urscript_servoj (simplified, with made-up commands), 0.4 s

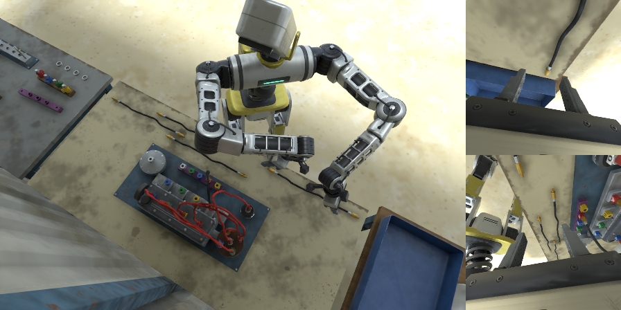R joints 109 11 -103 95 121 -103 30, 339 -54 227, -29 -34 -89, 77 -64 0, 60. L joints 97 27 -114 88 70 -81 -62, 541 194 109, 30 37 -88, -78 62 0, 60. Torso joints 465. Base. Camera 695 -262 1176, -38 7 -92, 18 98 1
right: servoj([1.8942, 0.1931, -1.7913, 1.6576, 2.1100, -1.7978, 0.5300])
right: rq_move(115)
left: servoj([1.6877, 0.4630, -1.9916, 1.5401, 1.2259, -1.4117, -1.0845])
left: rq_move(116)
set_torso([0.465])
set_base([0.000, 0.000, 0.0000])

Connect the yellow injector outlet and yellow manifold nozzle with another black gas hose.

right: servoj([1.6814, -0.0601, -1.9080, 1.3957, 2.0519, -1.8062, 0.5027])
left: servoj([1.6508, 0.5258, -2.0838, 1.5205, 1.0232, -1.3196, -1.1210])
set_torso([0.467])
set_base([0.000, 0.000, 0.0001])
